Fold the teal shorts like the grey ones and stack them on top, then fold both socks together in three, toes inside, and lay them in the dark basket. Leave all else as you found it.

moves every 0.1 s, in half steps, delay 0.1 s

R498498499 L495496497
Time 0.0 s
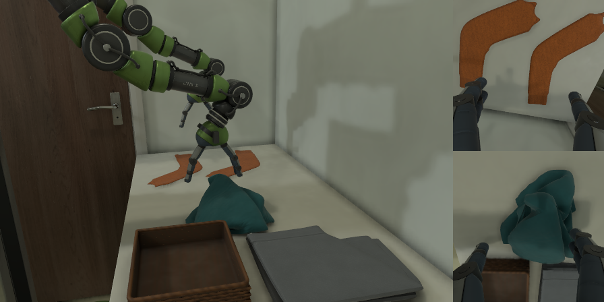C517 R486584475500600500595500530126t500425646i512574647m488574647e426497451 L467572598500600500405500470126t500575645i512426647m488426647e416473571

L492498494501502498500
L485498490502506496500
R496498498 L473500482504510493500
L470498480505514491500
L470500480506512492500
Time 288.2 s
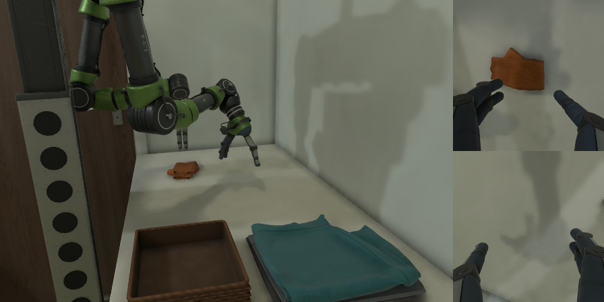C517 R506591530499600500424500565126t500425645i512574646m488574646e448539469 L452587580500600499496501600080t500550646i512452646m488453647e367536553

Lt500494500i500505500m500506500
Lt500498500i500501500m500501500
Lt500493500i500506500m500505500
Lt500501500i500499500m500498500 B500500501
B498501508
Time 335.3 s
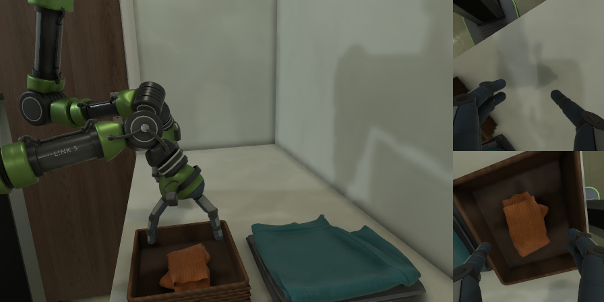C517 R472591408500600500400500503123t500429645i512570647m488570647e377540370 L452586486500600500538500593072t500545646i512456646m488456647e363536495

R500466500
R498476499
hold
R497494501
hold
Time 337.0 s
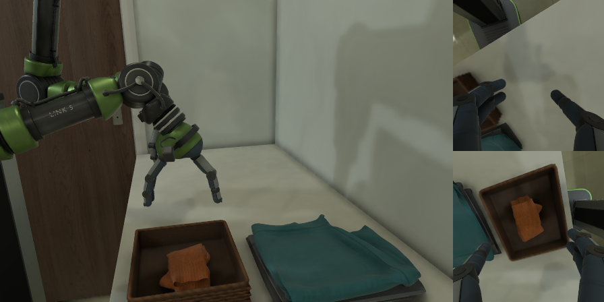C517 R472570408500600500400500503123t500429645i512570647m488570647e378528371 L452572486500600500538500593072t500545646i512456646m488456647e364524495

R497450501e502450501 L497450501e500448500
R497450501e502450501 L498450499e500450500
R497454501e502450501 L498454499e500450500
R498464499e500452500 L498464499e500452500
Re500468500 Le500468500
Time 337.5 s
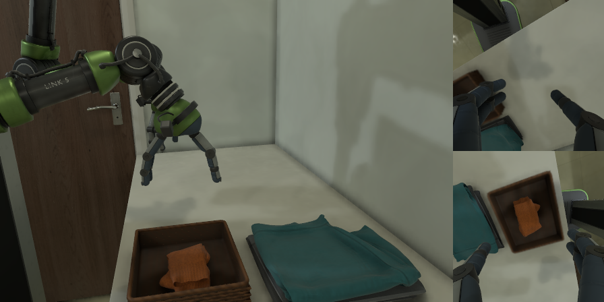C517 R472559408500600500400500503123t500429645i512570647m488570647e378517371 L452561486500600500538500593072t500545646i512456646m488456647e364512495

hold
hold
hold
hold
hold
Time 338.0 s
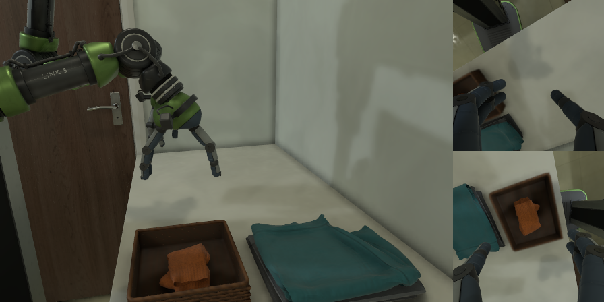C517 R472557408500600500400500503123t500429645i512570647m488570647e378513371 L452559486500600500538500593072t500545646i512456646m488456647e363508495

hold
hold
hold
hold
hold
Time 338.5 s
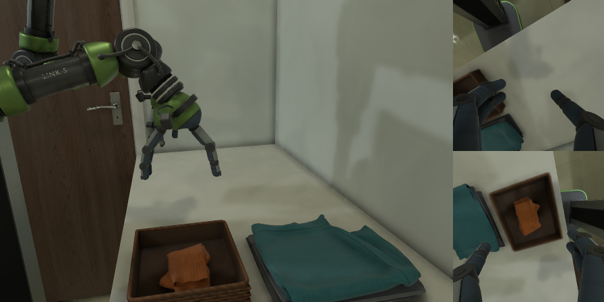C517 R472557408500600500400500503123t500429645i512570647m488570647e378513371 L452559486500600500538500593072t500545646i512456646m488456647e363508495

done
